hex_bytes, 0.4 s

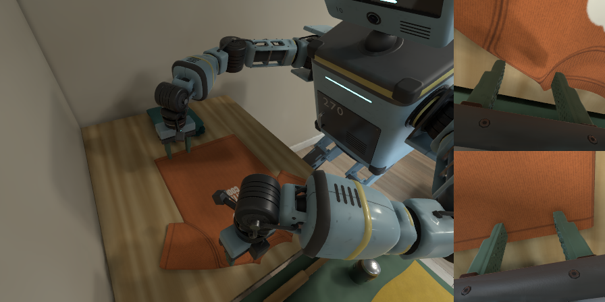R -126 501 521, 1 100 0, -84 1 -54, 56. L 75 497 195, 0 100 1, 84 -1 54, 56. Base. Camera 536, 5 68 73, 100 -8 0

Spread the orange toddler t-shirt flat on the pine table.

7FC80782180380181A7DC8077F981F7F47FD8177D3800800800
